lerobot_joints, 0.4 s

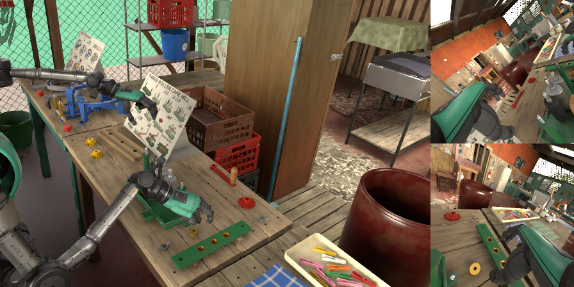R joints 14 13 -14 109 -23 -80 66, 546 -253 111, 34 1 -94, 63 -74 22, 68, tips 15 5 124, 23 88 125, 7 88 125, -10 40 66, -22 39 60. L joints 81 62 -81 99 90 -27 -6, 594 170 255, 32 -27 -91, -70 58 -42, 65, tips 15 -7 125, 24 -87 126, 6 -87 125, -10 -40 66, -22 -39 60. Torso joints 309. Base. Camera 53 -905 840, 56 67 -49, 79 -60 8
{"right_j1.pos": 14.0, "right_j2.pos": 12.7, "right_j3.pos": -13.5, "right_j4.pos": 108.8, "right_j5.pos": -22.8, "right_j6.pos": -80.2, "right_j7.pos": 65.8, "right_grip.pos": 71, "right_thumb_x.pos": 14.8, "right_thumb_y.pos": 5.0, "right_thumb_z.pos": 124.4, "right_index_x.pos": 23.5, "right_index_y.pos": 88.4, "right_index_z.pos": 125.4, "right_middle_x.pos": 6.6, "right_middle_y.pos": 88.5, "right_middle_z.pos": 125.4, "right_ring_x.pos": -9.9, "right_ring_y.pos": 40.0, "right_ring_z.pos": 65.7, "right_little_x.pos": -21.5, "right_little_y.pos": 38.8, "right_little_z.pos": 59.6, "left_j1.pos": 81.2, "left_j2.pos": 62.3, "left_j3.pos": -81.3, "left_j4.pos": 99.4, "left_j5.pos": 89.5, "left_j6.pos": -27.0, "left_j7.pos": -6.1, "left_grip.pos": 68, "left_thumb_x.pos": 15.2, "left_thumb_y.pos": -6.7, "left_thumb_z.pos": 124.6, "left_index_x.pos": 24.0, "left_index_y.pos": -87.2, "left_index_z.pos": 125.8, "left_middle_x.pos": 6.2, "left_middle_y.pos": -87.1, "left_middle_z.pos": 125.5, "left_ring_x.pos": -9.8, "left_ring_y.pos": -40.2, "left_ring_z.pos": 65.7, "left_little_x.pos": -21.6, "left_little_y.pos": -38.9, "left_little_z.pos": 59.7, "t1.pos": 308.6, "forward.pos": 0.0, "left.pos": 0.0, "turn_left.pos": 0.0}

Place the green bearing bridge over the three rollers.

{"right_j1.pos": 37.6, "right_j2.pos": 9.5, "right_j3.pos": -15.3, "right_j4.pos": 79.0, "right_j5.pos": -22.3, "right_j6.pos": -102.0, "right_j7.pos": 81.4, "right_grip.pos": 71, "right_thumb_x.pos": 15.2, "right_thumb_y.pos": 4.6, "right_thumb_z.pos": 124.4, "right_index_x.pos": 23.5, "right_index_y.pos": 88.6, "right_index_z.pos": 125.4, "right_middle_x.pos": 6.6, "right_middle_y.pos": 88.1, "right_middle_z.pos": 125.4, "right_ring_x.pos": -9.9, "right_ring_y.pos": 40.0, "right_ring_z.pos": 65.9, "right_little_x.pos": -21.0, "right_little_y.pos": 38.8, "right_little_z.pos": 58.9, "left_j1.pos": 81.0, "left_j2.pos": 62.4, "left_j3.pos": -81.3, "left_j4.pos": 99.3, "left_j5.pos": 89.8, "left_j6.pos": -26.8, "left_j7.pos": -6.4, "left_grip.pos": 68, "left_thumb_x.pos": 15.3, "left_thumb_y.pos": -6.5, "left_thumb_z.pos": 124.6, "left_index_x.pos": 24.0, "left_index_y.pos": -87.3, "left_index_z.pos": 125.8, "left_middle_x.pos": 6.1, "left_middle_y.pos": -87.3, "left_middle_z.pos": 125.5, "left_ring_x.pos": -9.8, "left_ring_y.pos": -40.2, "left_ring_z.pos": 65.8, "left_little_x.pos": -21.4, "left_little_y.pos": -38.9, "left_little_z.pos": 59.7, "t1.pos": 309.1, "forward.pos": 0.1, "left.pos": 0.0, "turn_left.pos": 0.0}
